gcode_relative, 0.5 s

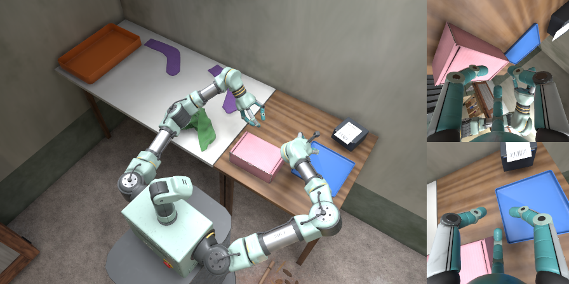R 659 -193 147, 71 4 -71, -51 -67 -54, 47, tips 0 -31 147, 27 16 147, -27 16 147. L 628 39 174, -1 -67 -74, 96 -21 19, 41, tips 0 29 147, 25 -15 147, -25 -14 147. Base. Camera -208 -428 1345, 43 38 -81, 64 -77 -2

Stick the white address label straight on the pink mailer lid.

T1 G91 G1 X55.3 Y-42.9 Z-20.7 A-4.4 B-15.0 C12.0 S47.3
T2 G91 G1 X-9.5 Y-10.7 Z-0.9 A17.7 B1.0 C9.0 S41.5
